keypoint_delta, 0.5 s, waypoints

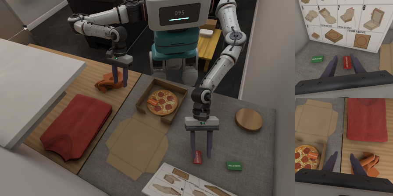R -221 639 574, -18 94 -29, -87 -1 50, 52. L 152 718 196, -2 71 -70, -100 0 3, 52. Base. Camera 770, -9 81 58, 99 11 0

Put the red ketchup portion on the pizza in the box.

R500500500 L496535507490500505490500496 B500500500
